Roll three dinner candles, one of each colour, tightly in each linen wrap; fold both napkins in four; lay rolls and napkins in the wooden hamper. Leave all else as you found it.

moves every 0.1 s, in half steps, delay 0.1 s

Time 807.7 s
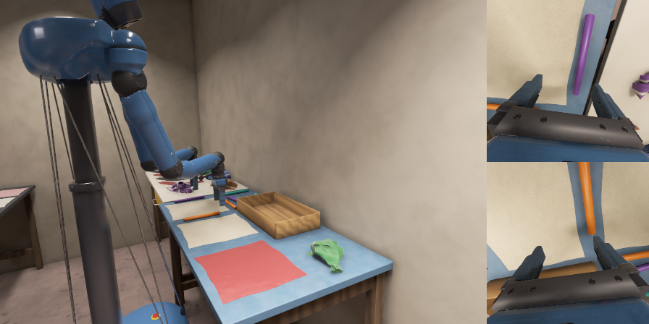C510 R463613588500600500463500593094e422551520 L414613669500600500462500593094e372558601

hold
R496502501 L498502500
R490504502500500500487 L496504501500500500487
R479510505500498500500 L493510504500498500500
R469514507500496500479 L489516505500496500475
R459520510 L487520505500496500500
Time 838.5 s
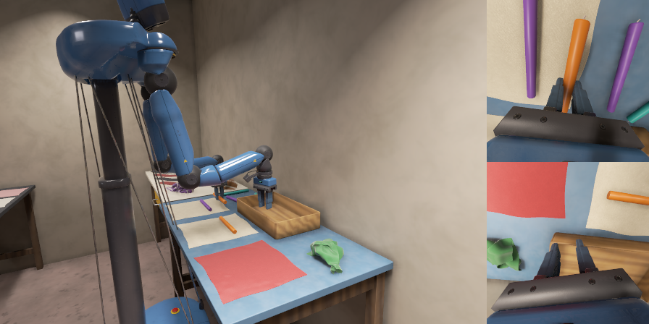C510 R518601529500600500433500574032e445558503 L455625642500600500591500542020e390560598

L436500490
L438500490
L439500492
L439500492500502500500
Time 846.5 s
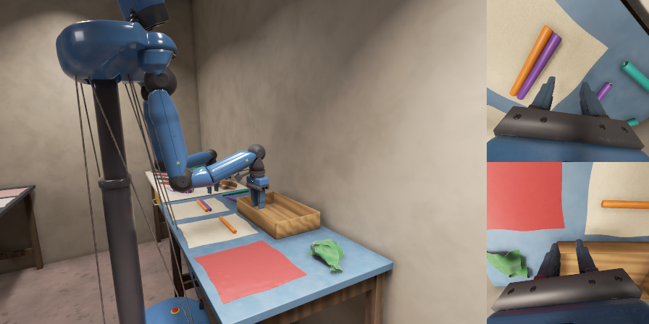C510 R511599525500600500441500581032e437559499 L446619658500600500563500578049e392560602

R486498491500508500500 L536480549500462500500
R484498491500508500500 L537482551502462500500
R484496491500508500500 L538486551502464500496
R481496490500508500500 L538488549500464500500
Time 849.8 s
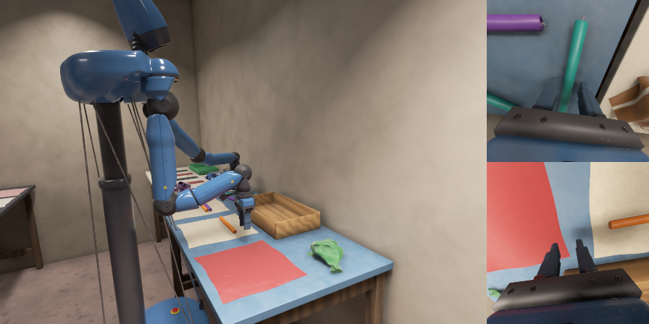C510 R496618517500600500459500591032e422581495 L480630702500600500456500590042e428556643

hold
L500506500
L500510500
L500516500
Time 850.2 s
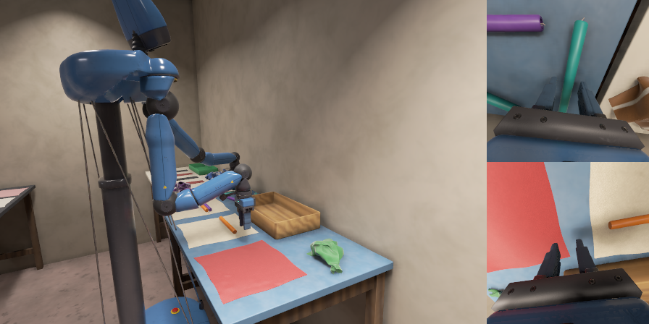C510 R496618517500600500459500591032e422581495 L479631702500600500456500590042e428556643

L500520500
L500518498
L500512500
L500506500
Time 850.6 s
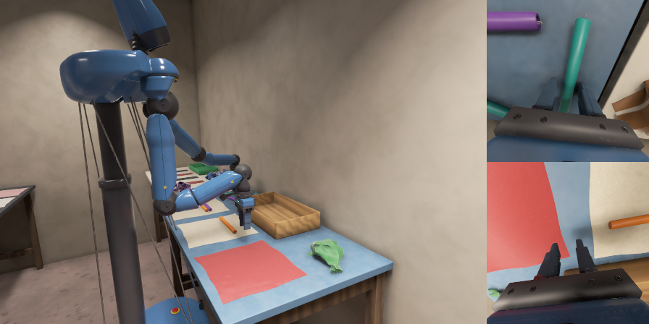C510 R496618517500600500459500591032e422581495 L479634702500600500456500590042e428555644

hold
hold
L500500500500498500496
hold
hold
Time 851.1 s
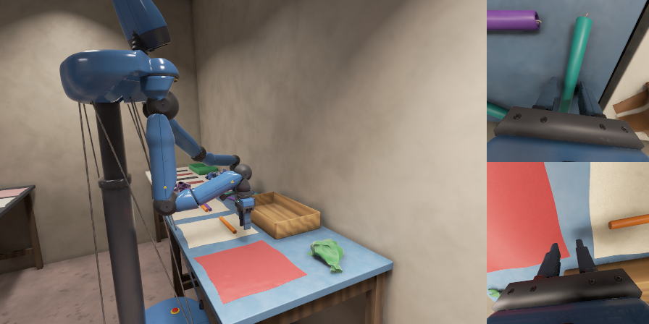C510 R496618517500600500459500591032e422581495 L479635702500600500456500590042e429554644

hold
L498498500500500500496
hold
L500500500500500500496
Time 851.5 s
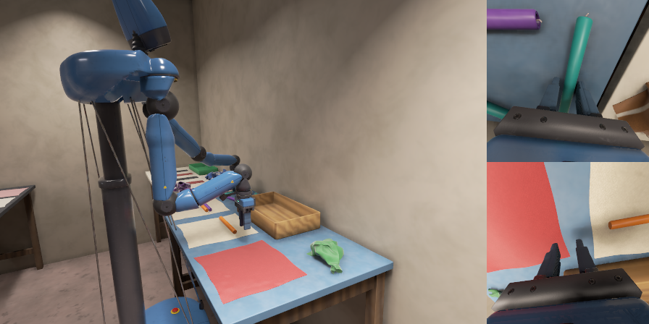C510 R496618517500600500459500591032e422581495 L479635702500600500455500590034e429554644

hold
L500500500500500500496
hold
L500500498500500500496
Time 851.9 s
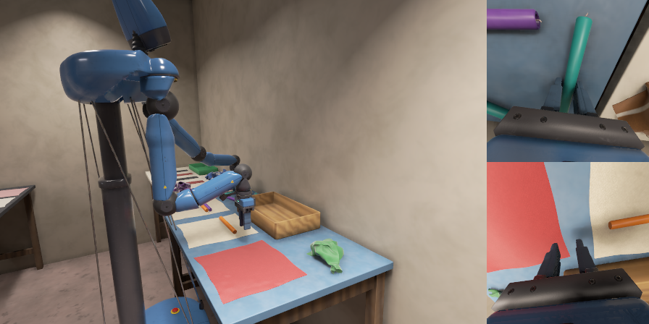C510 R496618517500600500459500591032e422581495 L479635702500600500455500590026e429554644

hold
L500498500500500500496
hold
hold
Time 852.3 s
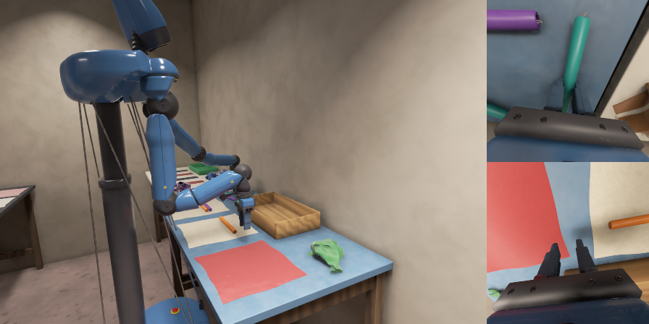C510 R496618517500600500459500591032e422581495 L479635702500600500455500590021e429554644

hold
L500492498500500500496
L497484497
L497472495500502500500
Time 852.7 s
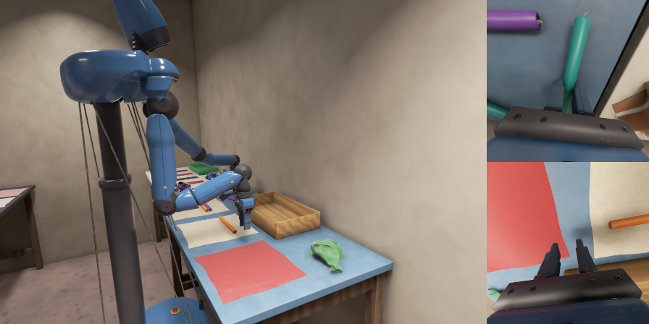C510 R496618517500600500459500591032e422581495 L479634702500600500455500590020e429555644

L494466491500506500500
L488466482500510500500
L480472474500516500500
L473484465500524500500
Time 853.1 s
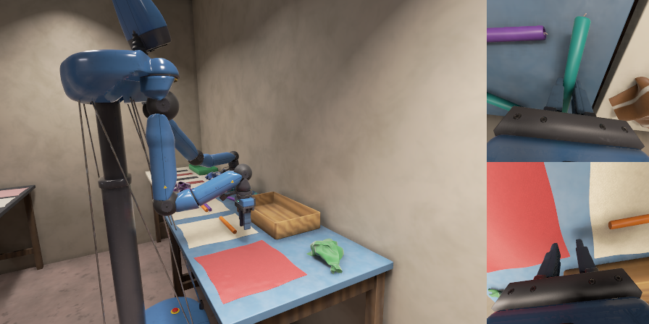C510 R496618517500600500459500591032e422581495 L478628699500600500459500591020e425559640

L470494460500530500500
L468498458500532500500
L468500458498532500500
L470500458498532500500
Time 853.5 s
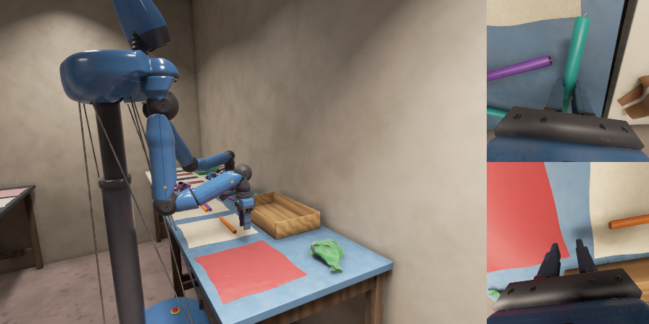C510 R496618517500600500459500591032e422581495 L471626690500600500482500598020e418568631

L470500458500530500500
L468500458500530500500
L468498458500532500500
L468498458500532500500
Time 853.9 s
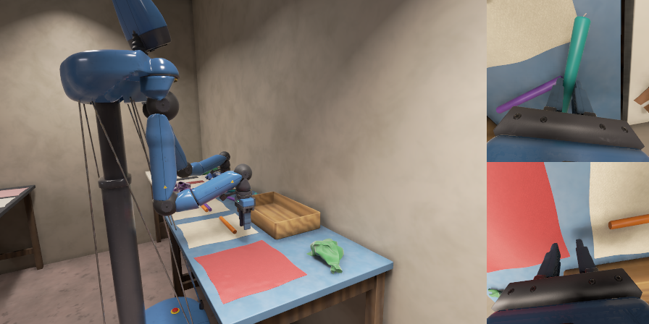C510 R496618517500600500459500591032e422581495 L464626681500600500506500600020e411573623

L468500458498532500500
L470500458498532500500
L470500458500532500500
L468500458500532500500
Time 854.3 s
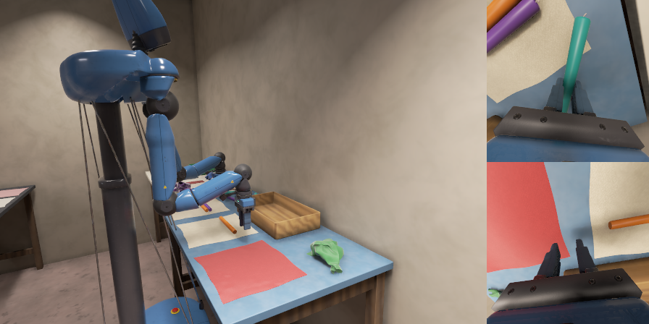C510 R496618517500600500459500591032e422581495 L457626671501600500531500595020e403577615

L468500458500532500500
L468500458500530500500
L468500458500530502500
L468498458499532502500
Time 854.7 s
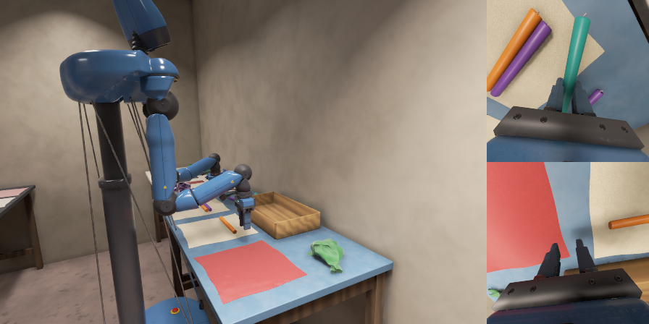C510 R496618517500600500459500591032e422581495 L450626662501600500553500585020e396580606

L468498458498532500500
L468500458500532500500
L467500456500532500500
L470498458500532500500
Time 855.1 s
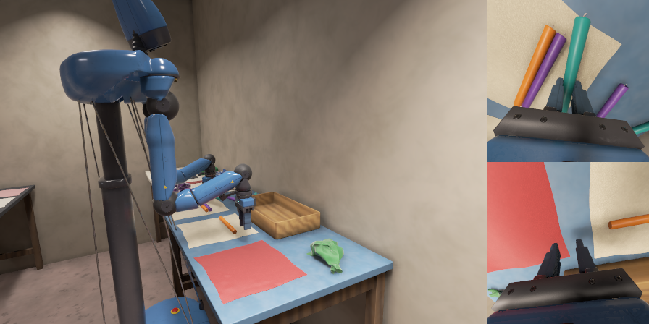C510 R496618517500600500459500591032e422581495 L442625653500600500572500569020e388581598

L470500458500530500500
L468502460500530500500
L471506464498528500500
L477510471498522500500
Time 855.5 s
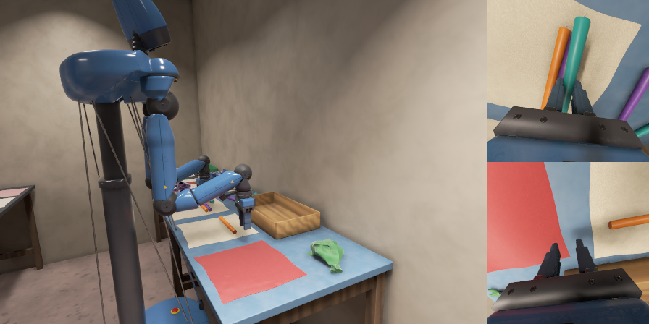C510 R496618517500600500459500591032e422581495 L436626644500600500586500551020e380580590

L485516479500516500500
L491516488
L497514495500504500500
hold
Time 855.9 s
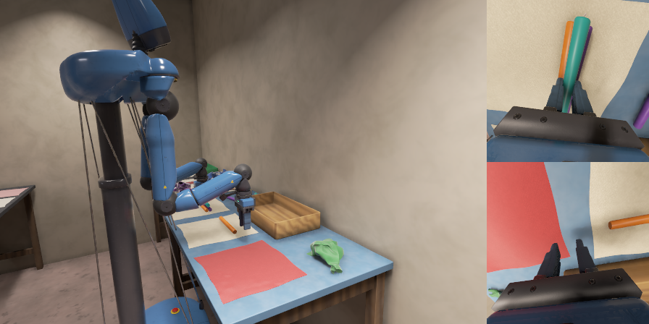C510 R496618517500600500459500591032e422581495 L433629640500600500591500542020e375580586

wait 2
L498500500
L498502500
hold
L500500500500500500490
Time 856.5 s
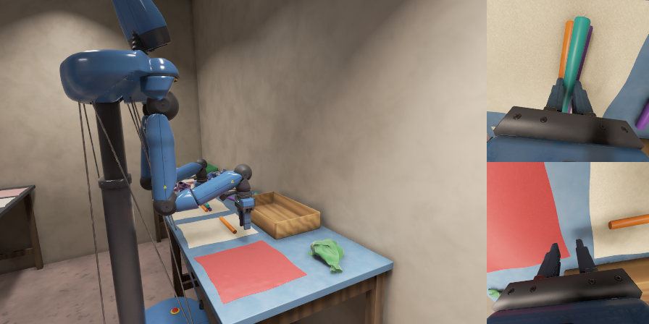C510 R496618517500600500459500591032e422581495 L433630640500600499591500541020e375580585

hold
L500500500500500500510
L500500498500500500504
L500500498500500500510
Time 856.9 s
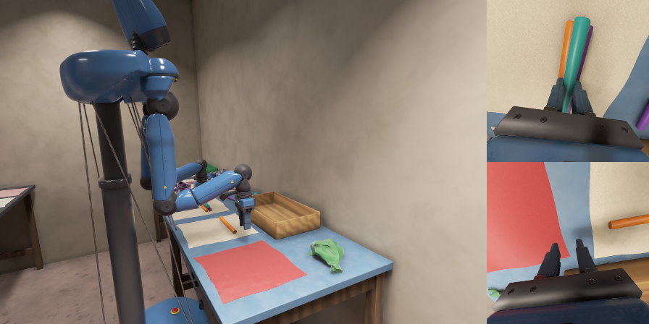C510 R496618517500600500459500591032e422581495 L433630640500600499591500541020e375580585

hold
hold
hold
hold
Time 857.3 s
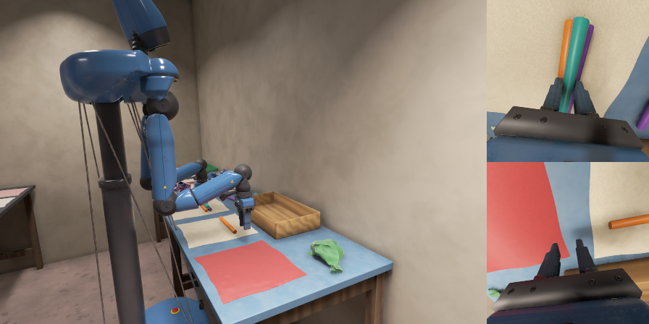C510 R496618517500600500459500591032e422581495 L432630640500600499591500541030e375580585

hold
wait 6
L500492500
L502482501
L507472504500498500500
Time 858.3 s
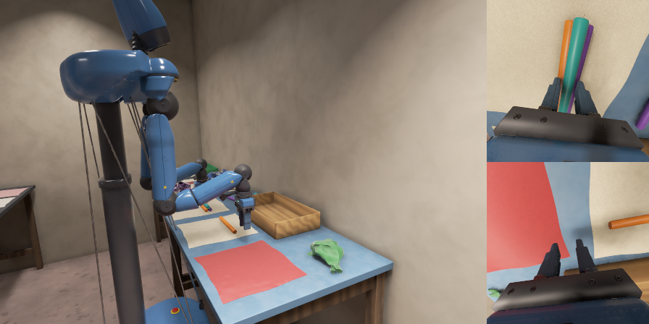C510 R496618517500600500459500591032e422581495 L433629640500600499591500541030e375580585

L514466507500498500503
L527468512500496500500
L541476517500494500504
L554486522500492500500
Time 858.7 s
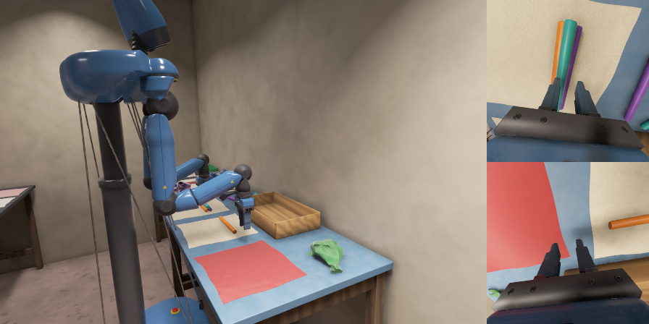C510 R496618517500600500459500591032e422581495 L437622642500600500590500543031e378580589

L561496525500492500500
L566500528500492500500
L566504528500492500500
L566504526500492500500
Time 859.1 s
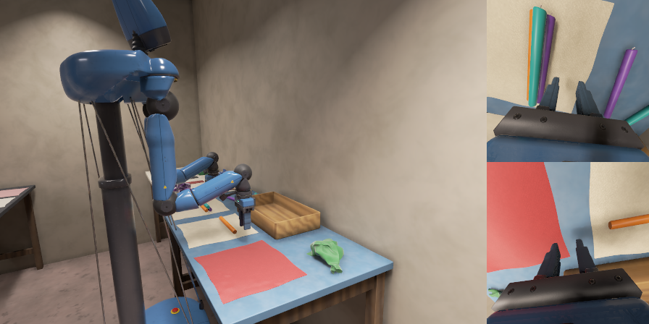C510 R496618517500600500459500591032e422581495 L451622648500600500587500549034e389581598

L566506526501492498504
L564506526501490498500
L564506526500490500505
L564506526500492500500
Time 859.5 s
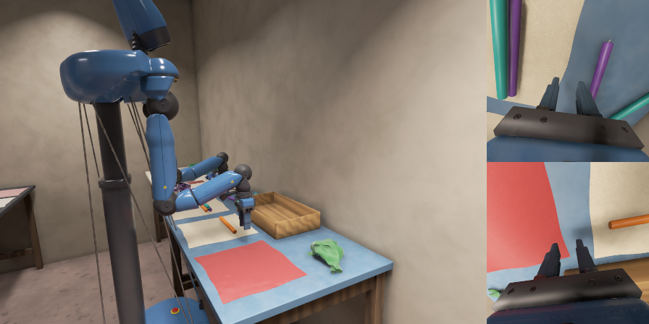C510 R496618517500600500459500591032e422581495 L465623653500600500584500555035e400579606

L561510525500492500500
L552520521500494498500
L541530517500496498500
L523538511
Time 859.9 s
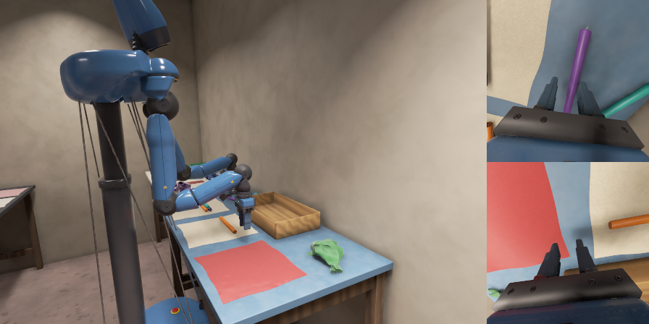C510 R496618517500600500459500591032e422581495 L478627658500600499581501559039e411576613

L511540504502498500500
L504532501
L500520500
L498510500
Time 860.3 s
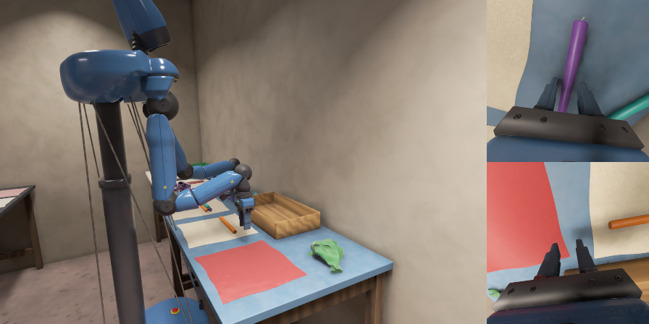C510 R496618517500600500459500591032e422581495 L480635659500600500580500560039e414574615

hold
hold
L500498500500500500496
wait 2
L500500498500500500496
